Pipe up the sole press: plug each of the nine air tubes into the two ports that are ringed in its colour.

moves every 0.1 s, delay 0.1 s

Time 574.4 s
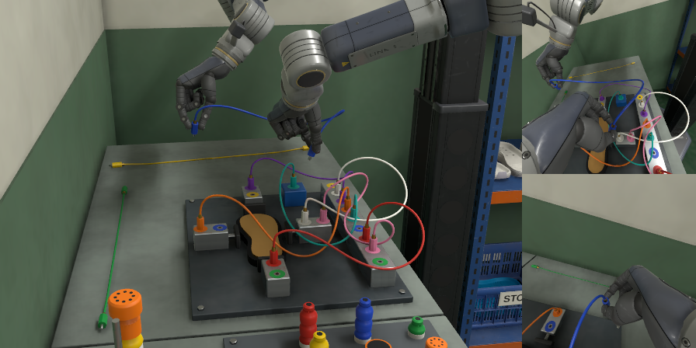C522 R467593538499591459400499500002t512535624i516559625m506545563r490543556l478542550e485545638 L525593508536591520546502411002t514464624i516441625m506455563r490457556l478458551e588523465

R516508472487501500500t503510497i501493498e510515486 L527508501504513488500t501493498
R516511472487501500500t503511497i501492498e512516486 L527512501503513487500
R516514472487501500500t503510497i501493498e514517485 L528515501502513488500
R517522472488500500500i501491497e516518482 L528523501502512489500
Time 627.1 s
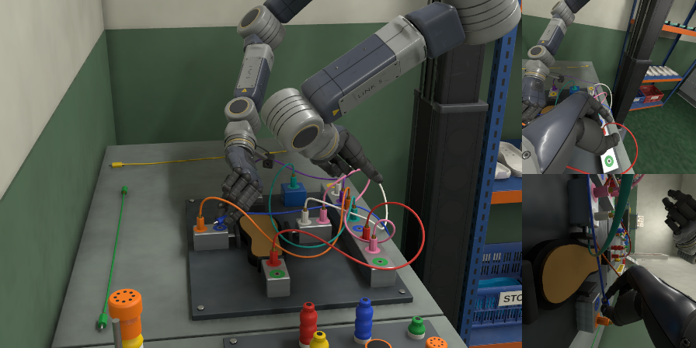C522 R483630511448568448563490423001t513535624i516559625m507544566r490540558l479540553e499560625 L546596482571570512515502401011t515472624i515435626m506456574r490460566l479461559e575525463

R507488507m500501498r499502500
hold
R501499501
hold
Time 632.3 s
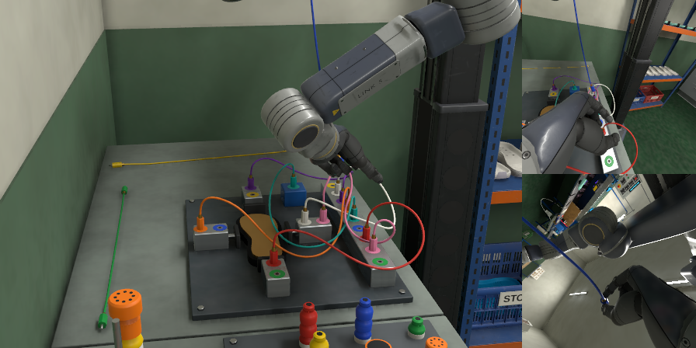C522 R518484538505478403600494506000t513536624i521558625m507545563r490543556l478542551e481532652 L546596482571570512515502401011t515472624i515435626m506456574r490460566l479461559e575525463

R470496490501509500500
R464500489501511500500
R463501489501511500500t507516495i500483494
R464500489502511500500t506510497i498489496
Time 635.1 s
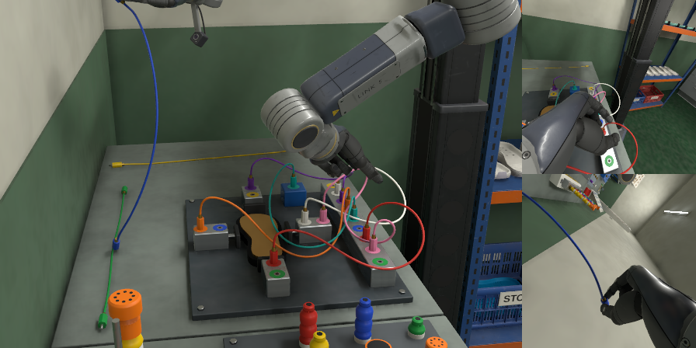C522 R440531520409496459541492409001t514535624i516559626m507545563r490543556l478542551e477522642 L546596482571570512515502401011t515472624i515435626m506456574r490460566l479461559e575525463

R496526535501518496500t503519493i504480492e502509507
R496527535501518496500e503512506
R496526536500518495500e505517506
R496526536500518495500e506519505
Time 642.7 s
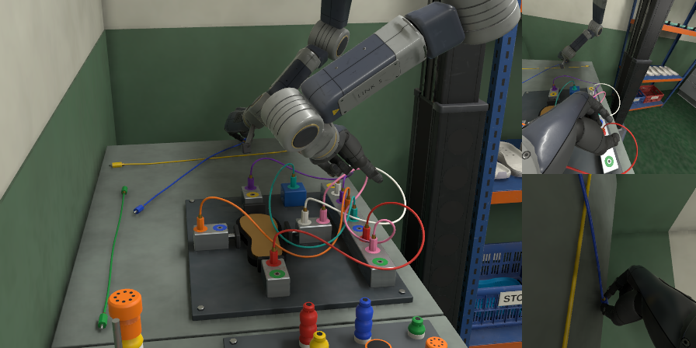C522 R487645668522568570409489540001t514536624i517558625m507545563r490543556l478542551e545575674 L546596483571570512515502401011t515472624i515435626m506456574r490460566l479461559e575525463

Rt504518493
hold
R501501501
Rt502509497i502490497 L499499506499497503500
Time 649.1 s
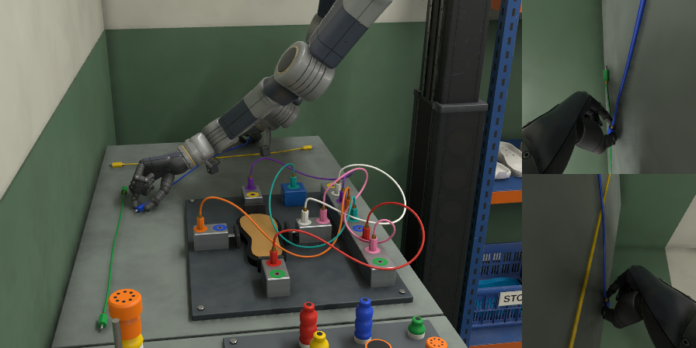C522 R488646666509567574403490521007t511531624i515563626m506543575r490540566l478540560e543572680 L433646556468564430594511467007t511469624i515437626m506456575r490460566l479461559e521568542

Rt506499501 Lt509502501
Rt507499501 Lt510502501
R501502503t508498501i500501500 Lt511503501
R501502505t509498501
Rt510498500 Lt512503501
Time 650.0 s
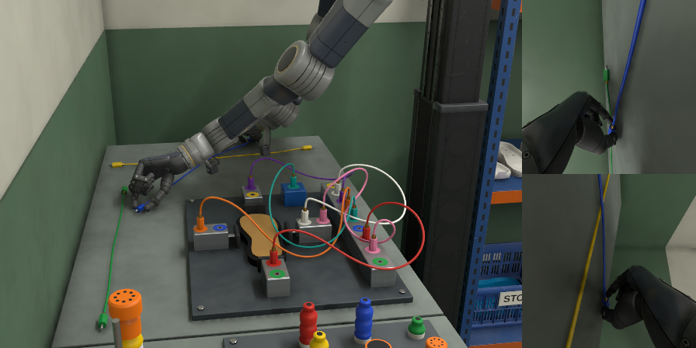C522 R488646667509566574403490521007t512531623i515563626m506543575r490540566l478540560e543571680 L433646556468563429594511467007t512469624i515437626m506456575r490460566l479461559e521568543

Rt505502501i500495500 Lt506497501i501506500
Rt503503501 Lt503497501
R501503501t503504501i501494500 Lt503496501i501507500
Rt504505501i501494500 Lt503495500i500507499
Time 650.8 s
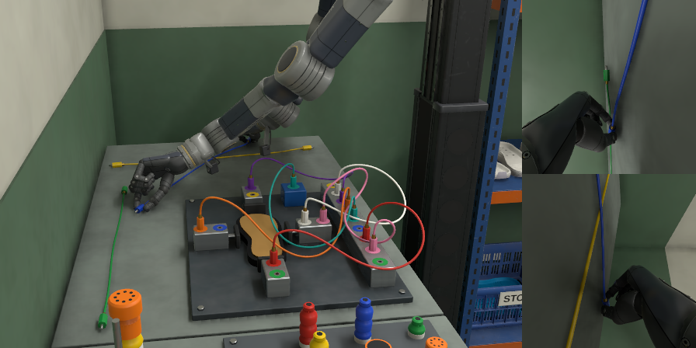C522 R488646667509566574403489521002t511534625i516558627m506543574r490540566l478539560e543571681 L433646556468563430594511467003t511467624i516442626m506456574r490460565l479461559e521568543

R502502501m500500497r500500497l501500497 L503503498m500500497r500500497
R502501500t505518494i504481493m500500497r500500497 L503502498500500499500i504519493m500500497r500500497l501499498
R502500500m500500497r500500497l500500498 L503500498m500500497l501499498
R502498500m500500497r500500497l500500498 L503498498m500500497r500500497l501499498
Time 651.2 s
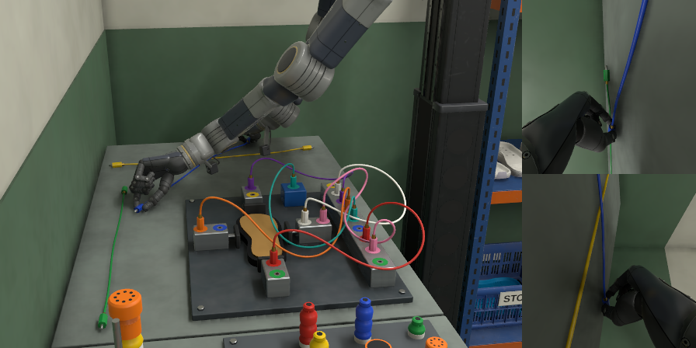C522 R488646668509566574403489521001t512535624i516558626m506544571r490540562l479540557e543571681 L433646556468563430594511467001t512465624i516442626m506456571r490460562l479461556e521568542

R502496498 L503497500m500500497r500499497l500500498
R501491497t504516495i500481492m500500497r500500497l500501498 L503492501
R500485498t505514496i499484493m500500497l500501498 L502486501t505484495i499519492m500500497r500499497l500500498
R500480496t505509498i498489496m500500497r500501497l500501498 L502480502t505489497i497514495m500500497l500499498e500500486
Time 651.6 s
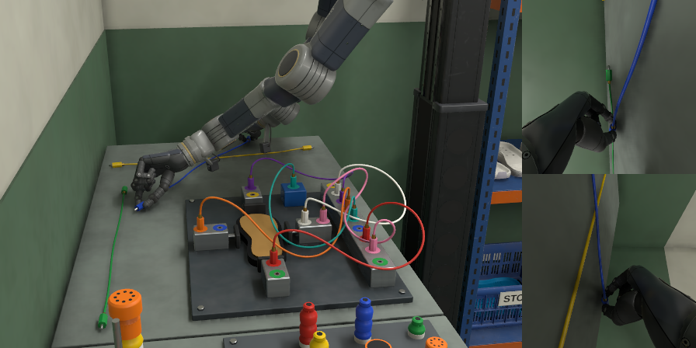C522 R488644667509567574403490521000t511536624i520557626m506544567r490540560l479540554e543570682 L433644557468564430594511467000t512465624i521444626m506456567r490460559l479460554e522569539

R501481496t506508498i499491497m500500497l500501498 L504481502t505493498i496509496m500500497r500499498
R501489498i499492497m500501498r500501499 L503489501t506492498m500499498
Rt504510497r499502500 Lt504491498i501509497r500498500
Rt501510497
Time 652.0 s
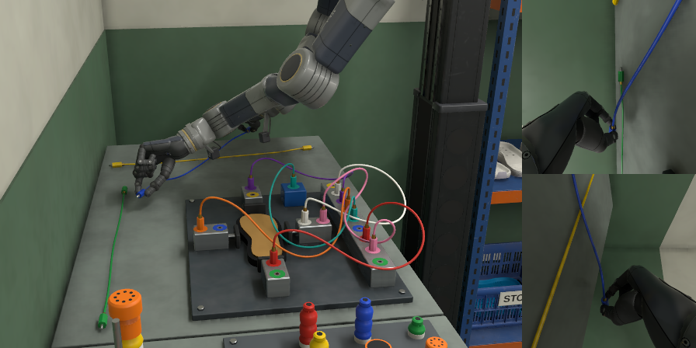C522 R488637666509567574403490521002t515534625i516558626m506544563r490541557l478541552e543569684 L434637558468564430594511467003t515468625i516444626m506455564r490459557l478459552e522569534

hold
Lt500490497
R502497499 L501497499
R502480499t501511497i502489497r500501499 L501479499t500489497i502510497
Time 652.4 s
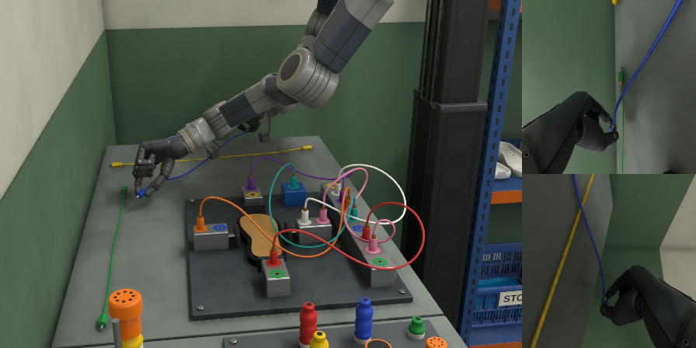C522 R488637666509567574403490521002t514534625i516558626m506545563r490542557l478541552e543569684 L433637558468564430594510467003t515467625i516443626m506455563r490457557l478459552e522569534

R501459498 L502459499r499500499
R500449495t500511497 L504449497l500499499
R500448491t501513496i502487495e500495506 L507448495t501487496i502513495
R499451484498499500500t501515495i502485494e499500499 L513451493502501499500t501486495i502515494
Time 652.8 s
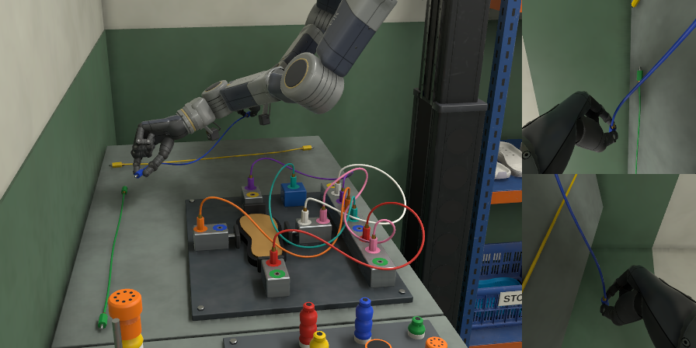C522 R488623665509567574403490521002t514534625i516558626m506545563r490543556l478541551e543565688 L434623558468564430594511467003t514467625i517443626m506455563r490457556l478459551e525571527

R497454476496499501500t502517494i502484493 L520454491504504498500t501484495i502517494m500500499e518506476
R495461467492498502500t502519493i503482493 L527462487508507496500t503481494i503518493
R494468460489496502500t503521493i503481492m500500499l500500499 L532469483511509494500t503479493i503519492
R493476457487496502500i504480492 L535476482512510493500i503520491
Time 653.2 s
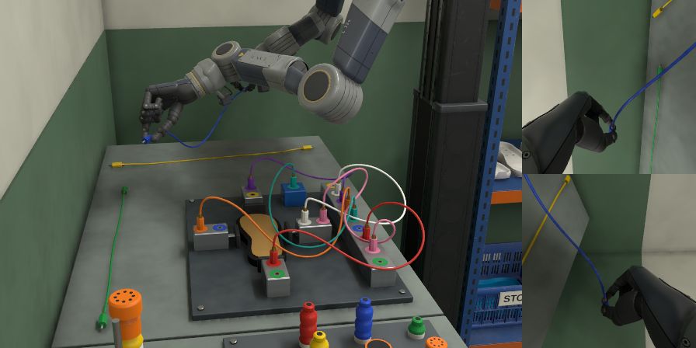C522 R486602653506574567402490520001t512534624i516557626m506545563r490543556l478541551e540569683 L444602553467572439592509461002t512466624i518444626m506455563r489457556l478458551e540576515

R493482457486496502500t504519494i504482493r500500499 L535482482512510493500e547512491
R493486457485496502500t504520493i503480492 L534486483512510492500t505480493e545510496
R493489456485495502500t506512496i495487494 L534489484513511491500e541507501
R494492455486495502500t509507498i496490496 L534491484512511491500t509480493e536505502
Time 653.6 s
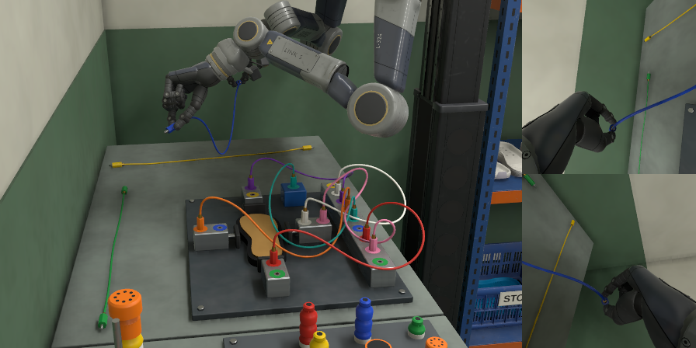C522 R483595636501586552402492516000t508537623i522556626m506545562r490543556l478541551e540575673 L457595547467583456586508450000t509465624i522446626m506455562r489457556l478458551e555580513

R494493455486496502500t511510498i500488496 L534493484511511491500
R495494461487497502500t509515496i502487496 L530495486510509491500t511481493i498519491
R497496468490497501500t504518494i502485494 L524497488508508492500
R498498472491497501500t501516495i502486495e499503483 L522499490507507492500t513481493i500520491
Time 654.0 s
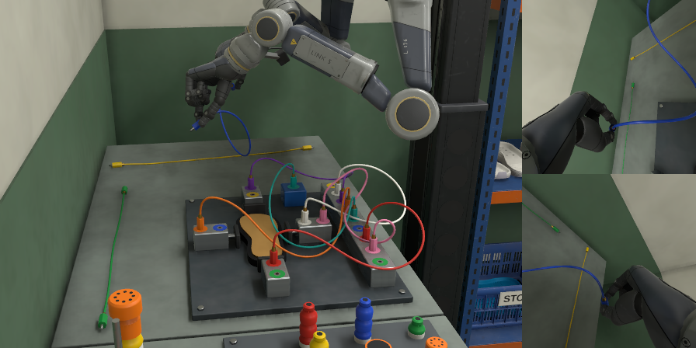C522 R480592616497594533401493512002t515534625i516557626m506545562r490543556l478541550e544582655 L471592541472593476579508439000t508464623i520445626m506455562r489457556l478458551e569581514

R497498468489497501500t500513496i502488496e478498498 L525499488507508491500t510482494i503516494
R495496461487497501500t500511497i502490497e467495500 L530498486509509489500t506483495i503514495
R496497454485496501500e467494496 L533498484509510488500t502481494i503516494
R498498452485495501500i502488496 L534499483509511488500t500479493i503519492
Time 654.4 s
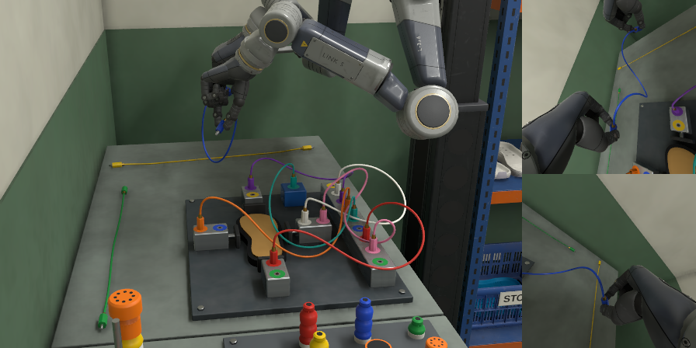C522 R479592601496598517401494508002t514534625i516558626m506545562r490543556l478541550e538582650 L482591537482598490571506430002t518467625i516443626m506455562r489457556l478458551e574578508

R499499453485495500500t501513496i502486495 L534500483509511487500t500479492i503521491
R498499453485496500500t502515495i502484494 L534501483509511486500t500479492
R498500453485496500500t502518494i503482493 L534501484508511486500
R499501454484496499500t502519493i503481492e485495491 L533502484507511486500
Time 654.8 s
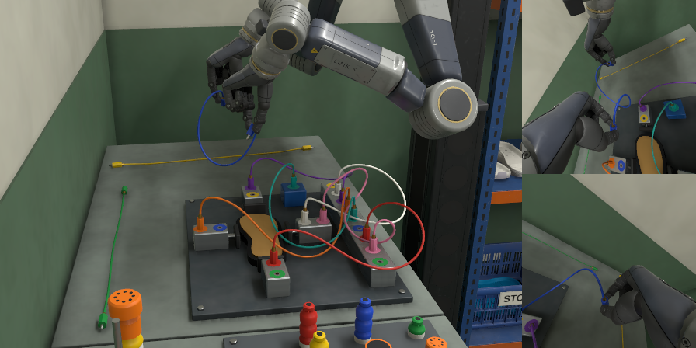C522 R477591579495600495400496503002t513534625i516558626m506545562r490543556l478541550e527580646 L497591530499600505559505420002t516466625i516443626m506455562r489457556l478458551e579575502

R500502455484496499500t503521492i504479491e488496492 L532503484506510486500
R500503455485496500500e491497491 L533504485506510486500e505489483
R501504456485495499500e493497491 L533505485506511485500t500480492e507482475
R501505457485495499500e494497492 L533506485505511485500t499482494i503518493e508475469
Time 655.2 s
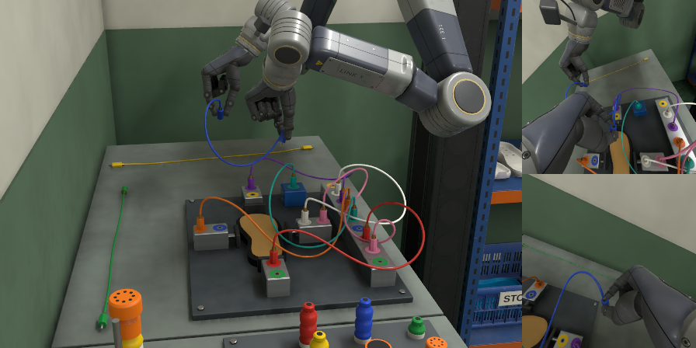C522 R477592557498596472400497497001t512535624i516557626m506545562r490543556l478541550e521578642 L512592524520597514546503411002t516466625i516443626m506455562r489457556l478458551e582571496

R501507457485496499500e495498492 L532507485504511486500t500484495i503516494e507472469
R502509458485496499500e496498491 L532509486504511486500t501490497i502510496r500499499e505471471
R502512459484496498500 L532512487503511485500e501471473
R502516459484496498500 L532516487502511485500e498471475
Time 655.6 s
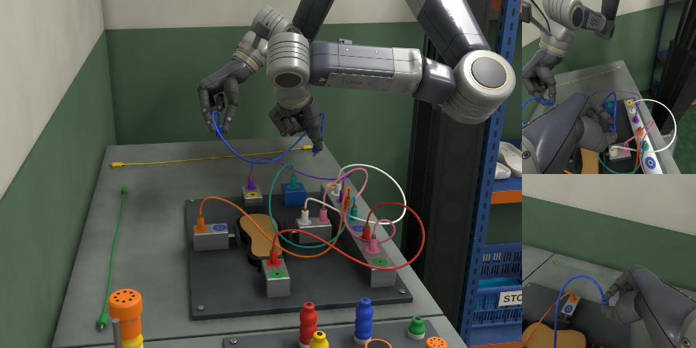C522 R478595536504588452400499491001t512535624i516557626m506545562r490543556l478541550e518576637 L527595517543589515531502405002t513466624i517443626m506455562r489457556l478458551e586559483

R502523461486496499500 L531523488502510487500e495473478
R501531465489497499500 L528532489501508489500e492475481
R501539474493498499500 L522539491501505493500e490487489
R500543484 L514544495t502488496i502513496e493503500
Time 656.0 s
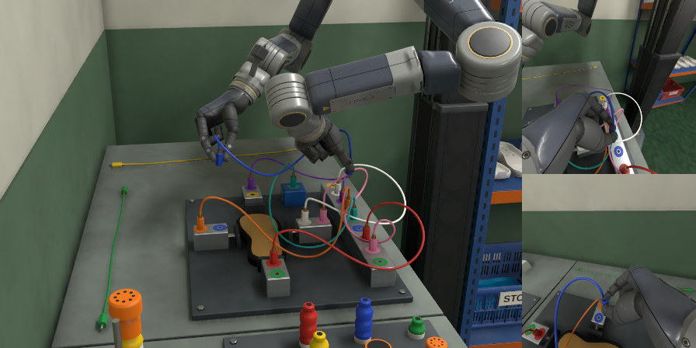C522 R479605518510576436401501486001t512535624i516557626m506545562r490543556l478541550e517575632 L541605511562578510517500401002t513466624i516443626m506455562r490457555l478458551e584548474

R500543493 L508544499t502486496i502515495
R500540500 L504540501t502484495i502516494
R501531503 L502528501t502482494i502518493
R501518502 Lt504480493i503520491
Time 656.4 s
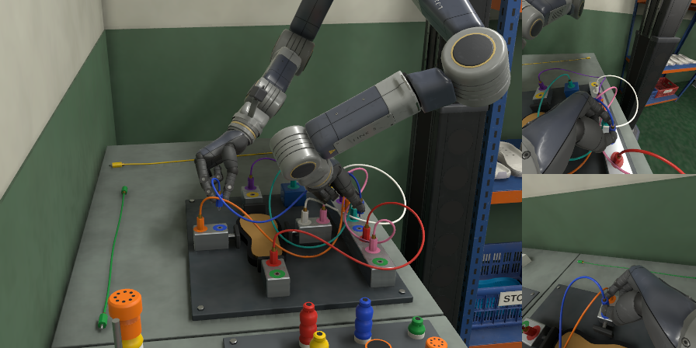C522 R479623512511574434401501485001t512535624i516557626m506545562r490543556l478541550e518575627 L546624509564576510515501401002t512466624i516443626m506455562r490457555l478458551e581552475

R501508499t503515495i502485494 L500501501t505479493i504521491
R502503495t503510497i501490496 Lt505485496i501515494
R501500495i502490497 Lt505492498i495508497
Li499510497
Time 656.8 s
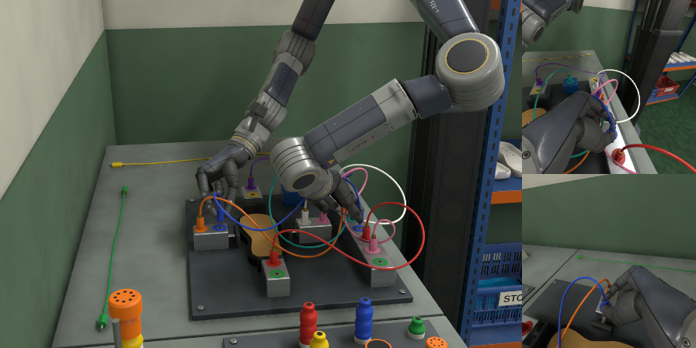C522 R480628511511574434401501485002t512534624i516557626m506545562r490543556l478541550e519575624 L546627509564576510515500401001t510465624i519444626m506455562r490457555l478458551e580553476

hold
Lt503489497
hold
hold
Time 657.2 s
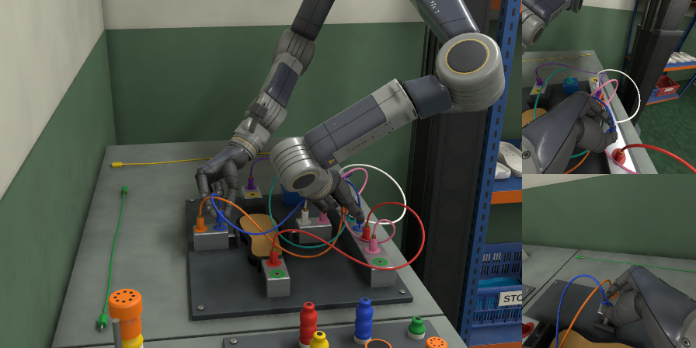C522 R480628511510574434401500485002t512534624i517558626m506545562r490543556l478541550e519575624 L545627509564577510515500401003t513467625i516443626m506455562r490457555l478458551e580553476

hold
R501499503 L500499503
hold
hold
hold
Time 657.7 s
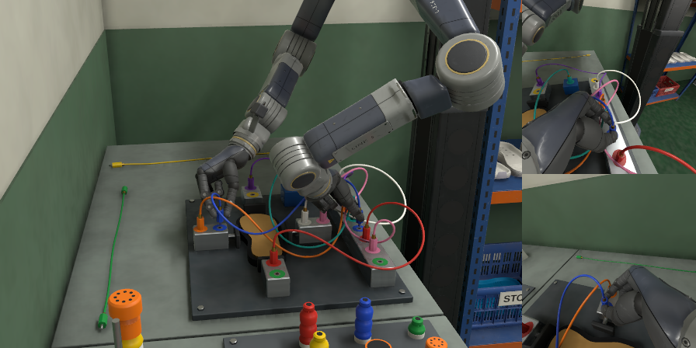C522 R480628511510574434401500485002t512534624i517558626m506545562r490543556l478541550e519575624 L545627510564577510515500401003t513467625i516443626m506455562r490457555l478458551e580553476

R500501501 L502500501500500503500
L503501501501500505500
R500501500 L502501501
R501501500 L502501501
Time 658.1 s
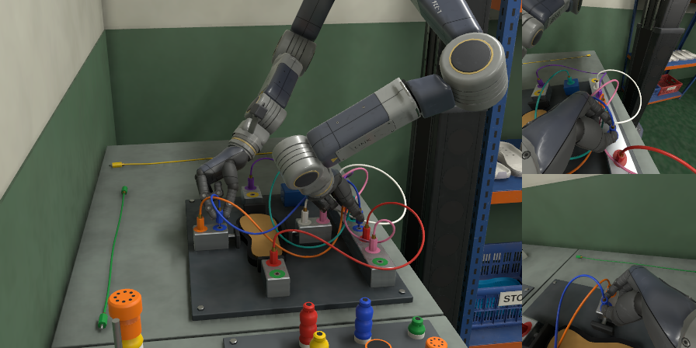C522 R479629511510575434401500485002t512534624i517558626m506545562r490543556l478541550e519575624 L545628510561579511515501401003t513467625i516443626m506455562r490457555l478458551e582553477

R501501501 L501502501
R501502502 L501502501
R501503502 L501502501
R502504502 L501502501
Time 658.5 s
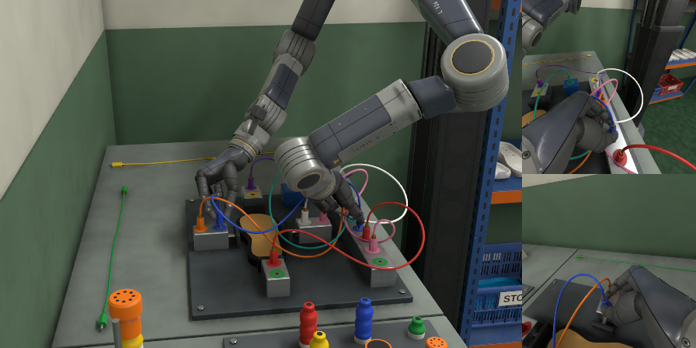C522 R479629511510574434401500485002t513534624i517558626m506545562r490543556l478541550e519575624 L546629510560579511515502401003t513467625i516443626m506455562r490457555l478458551e582553477

Rt501512497i501488496 Lt502488497i502513496
Rt502513496i502486495 Lt502486496i502515495
Rt502515495i502484494 Lt503484495i503517494
Rt502517494i502482493 Lt502481494i503519493
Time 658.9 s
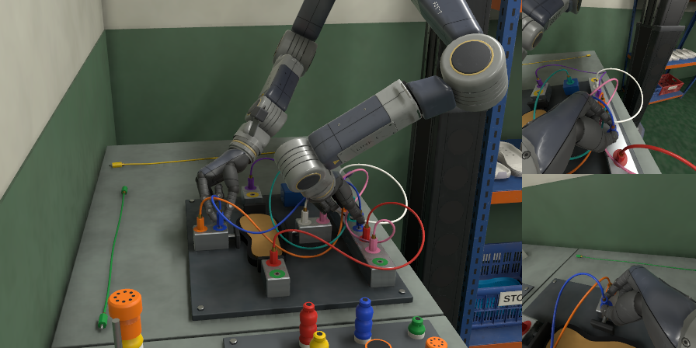C522 R480630511510574434401500485002t513534624i517557626m506545562r490543556l478541550e519575624 L546629510560579511515502401003t514467625i516444626m506455562r490457555l478458551e582554477

Rt502519493i502481492 Lt503479493i504520492
Rt503521493i504479491 L501501500500500501500t504470488i506528486m500500501r500500501
L501502500t505465484i507534481
L501504500500500501500t505464484i507534481
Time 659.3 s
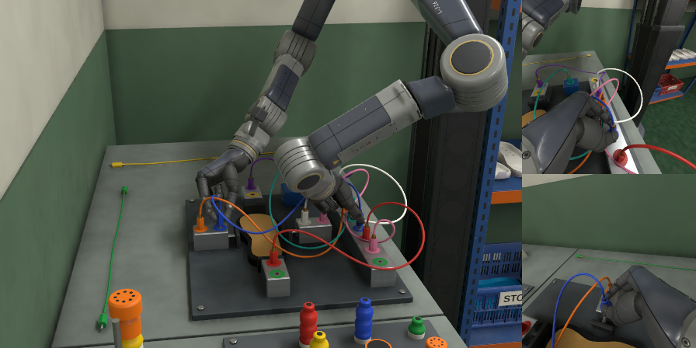C522 R480630511510574434401500485001t512535624i516557626m506545562r490543556l478541550e519575623 L545629510560579511515502401002t514467625i516445626m506455563r490457556l478458551e582554477

L501505500500500501500t505464483
L501505500m500500499
L502506500
hold
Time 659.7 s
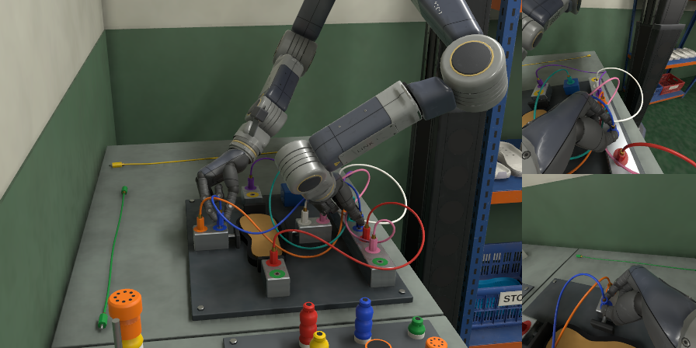C522 R480630511510574434401500485001t512535625i516557626m506545562r490543556l478541550e519575623 L545630510559580511515503401002t514467625i517445626m506455563r490457556l478458551e582554477

L501505500
hold
hold
hold
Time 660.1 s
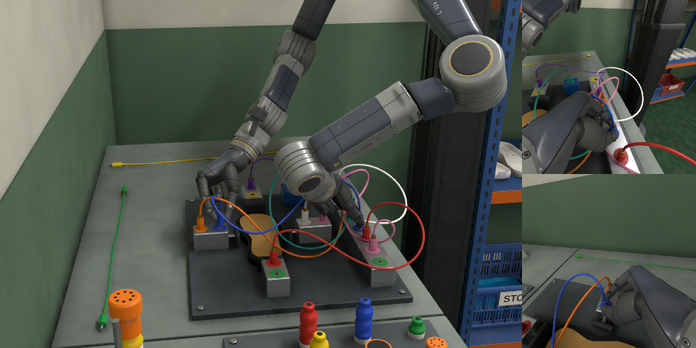C522 R480630511510574434401500485001t512535625i516557626m506545562r490543556l478541550e519575623 L545630510559580511515503401001t515466625i517445626m506455562r490457556l478458551e581554477

L502505500
L503506500t505461480i507538477r500500499
L502507500t505460479i508539476
L502507500
hold
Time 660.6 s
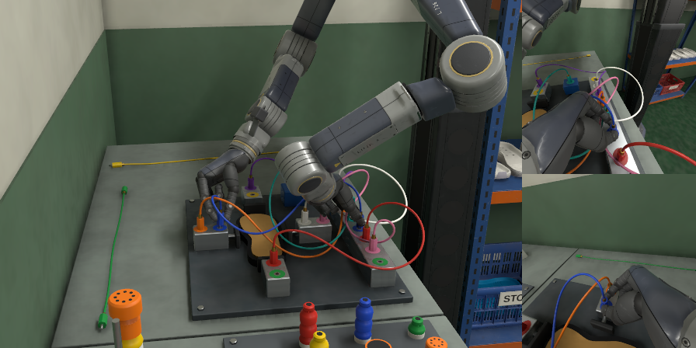C522 R480630511510574434401500485001t512535625i516557626m506545562r490543556l478541550e519575623 L546630510559580512515503401001t515466624i517445626m506455562r490457556l478458551e581554478

hold
L502507499
hold
L502508500
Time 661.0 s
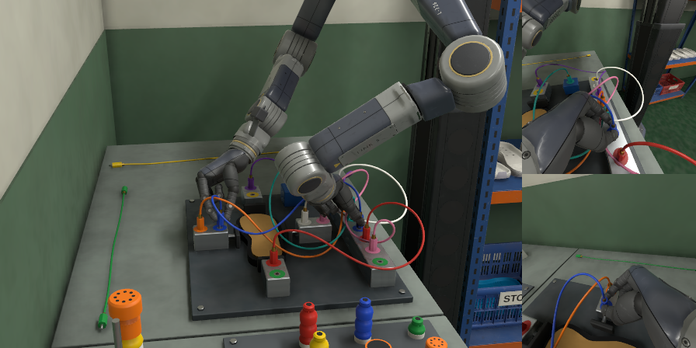C522 R480630511510574434401500485001t512535625i516557626m506545562r490543556l478541550e519575623 L546630510559580512515503401001t515465624i517444626m506455562r490457556l478458551e581554478

hold
hold
hold
L501507500
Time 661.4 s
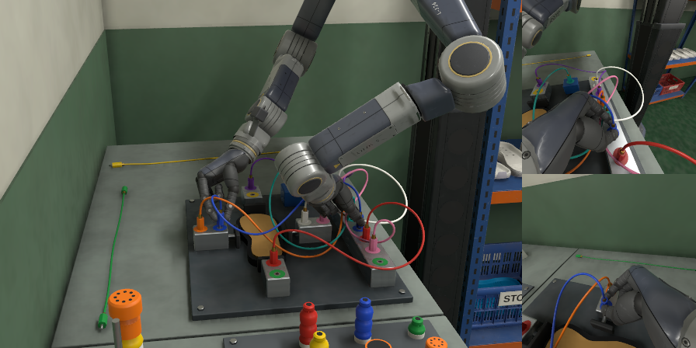C522 R480630511510574434401500485001t512535625i516557626m506545562r490543556l478541550e519575623 L546631510560580512515503401001t516465624i517444626m506455562r490457556l478458551e581554478

L500507500
hold
hold
L501504500
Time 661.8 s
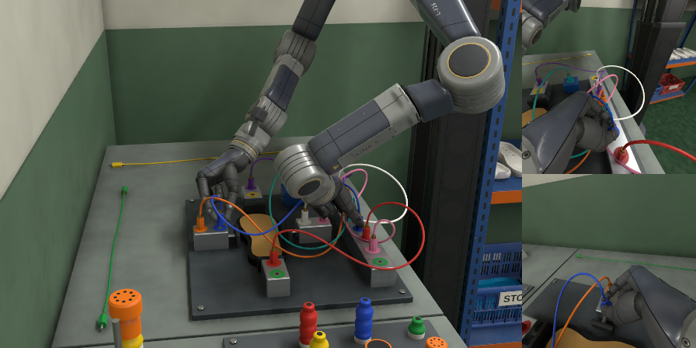C522 R480630511510574434401500485001t512535625i516557626m506545562r490543556l478541550e519575623 L545631510559580512515503401001t516465624i516444626m506455562r490457556l478458551e581555478

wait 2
R500504501503500498500t504530487i505472486m500500501l501500501
R500506500505500495500t505534484i506468483
R501507501i506468482
R502509502502500498500m500501500
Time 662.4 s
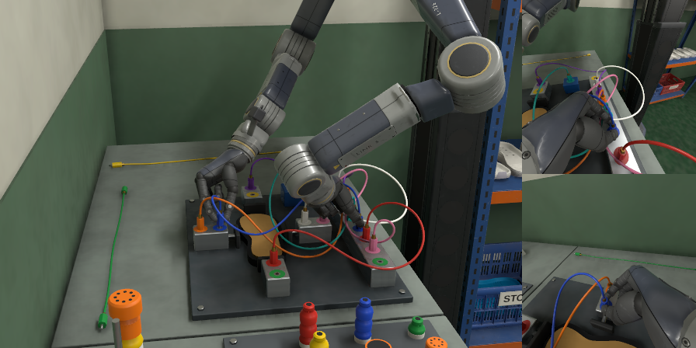C522 R480630511513576436401504485000t512535624i517556626m506545563r490543556l478541551e518574622 L545631510559580512515503401001t515465624i516444626m506455562r490457556l478458551e581555478

R503511503
R503512503
R503512503
Rt508534484
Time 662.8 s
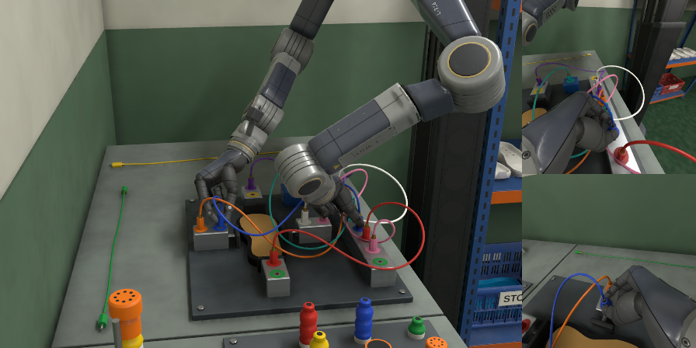C522 R480631511514576436401505485001t511535624i517556625m506545563r490543556l478541551e517574622 L545631510559580511515503401001t515465624i516444626m506455562r490457556l478458551e581555478

hold
hold
R502512502
R501512502
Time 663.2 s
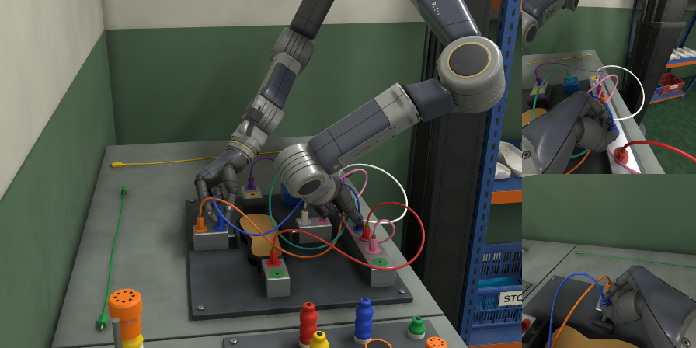C522 R480631511514576436401505485001t512535624i517556625m506545563r490543556l478541551e517574622 L545631510559580511515503401001t515465624i516444626m506455562r490457556l478458551e581555478

R501512502
R502513503
hold
hold
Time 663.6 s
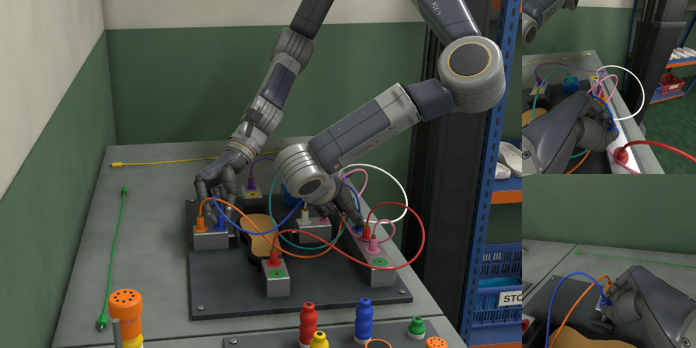C522 R479632511514576436401505485001t513535624i517556625m506545563r490543556l478541551e517574622 L545631510559580511515503401001t515465624i516444626m506455562r490457556l478458551e581555478

hold
hold
R502506502501500500500t503520493i503481492 L501503501t504463482i507537478m500500501r500500501l500501501
R501503501500500500500t500502500i500498500 L502502501499500500500t502478491i504522489m500502503r500502504l501502502
R501501500t499499500i499501500 L502501501t500497498i500501497m500500506r500503508l501501505
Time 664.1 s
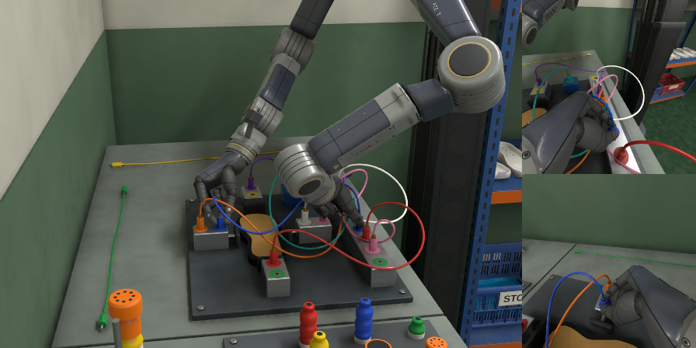C522 R479632511514576436401505485001t514535625i519556625m506545563r490543556l478541551e518574622 L545631510559580511515503401001t515465624i516444626m506455562r490457556l478458551e581555478

R501498501t498498500i496502500e497498502 L500499501t500506500i499491499m500501510r500502505l501502507
R501491508t500497499i499503499 L493492500t500507500i499491499l501501506
R499482515t501494499i499507499m500499502r500499502l500499502 L486482500t500507501i499491500r500500502l500501504e491493493
R499474517t501495500i497507500m500498506r500498504l500499503 L486474501t500503500m500500502e492490491
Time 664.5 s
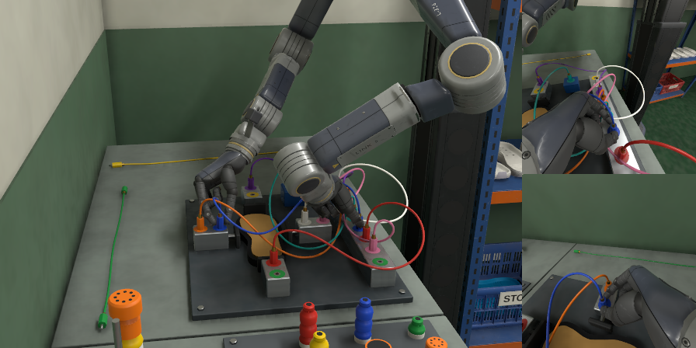C522 R479631512514576436401506485005t513532625i518559626m506545563r490543556l478541551e517574624 L544630509560580511515502401007t515469624i516438625m507457572r490459562l479461558e581554477

R499468514t501498500m500498507r500497505 L490469501i499496500r500500502e497488492
R500465508t501500500m500499507r500499506l501499505 L495466500t500499500i500500501r500500502e502487492
R501463502m500499504 L499464500i500502500r500500502
R501461500m500500502r500500504l500500503 L501463500i500503500e505483491
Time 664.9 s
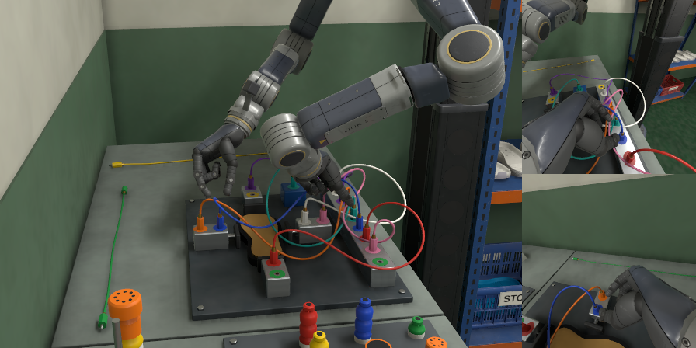C522 R478618518514576436401505485012t514528624i515566626m507543570r490540561l478540555e517575631 L539617509559580511515502401013t515472624i515432625m507457574r490460565l478461559e580549473

R501462500m500500502l500500502 L501465500e501476487
R501477501r500500502 L501479501e499482490
R501492501r500500501 L501493502e498493496
Rm500501501l500500501
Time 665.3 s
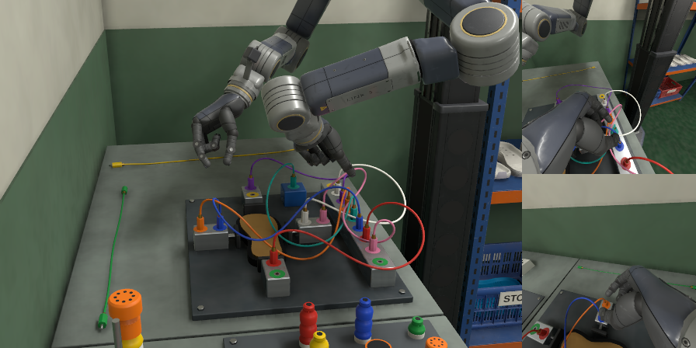C522 R479604518514576436401506485011t514528624i515566626m507543573r490540565l478540558e515574631 L539603509559580510515502401011t515472624i515434625m507457574r490460566l478461559e581541469

hold
hold
R501500501
B500500497
B500500487
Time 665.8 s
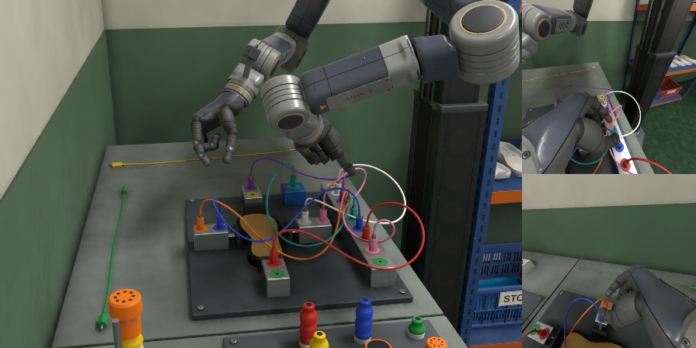C522 R478604518514576436401505485012t514528624i515566626m507544574r490540566l478540559e514574631 L539603509559580511515502401011t515472624i515435625m507457574r490460566l478461559e581540469

B500500472
B500500458
B500499447
B501499438
